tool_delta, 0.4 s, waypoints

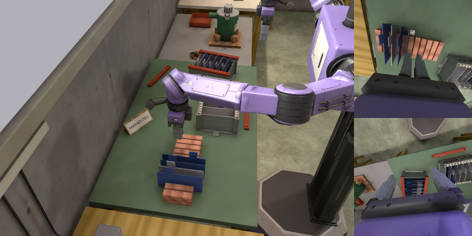R 368 652 1294, 0 100 0, -21 0 -98, 94. L -12 762 777, 0 100 1, 18 -1 98, 13. Base. Camera 944, -1 66 75, 100 2 0

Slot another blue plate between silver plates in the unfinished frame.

R500500500 L512449551501500500500 B500500500
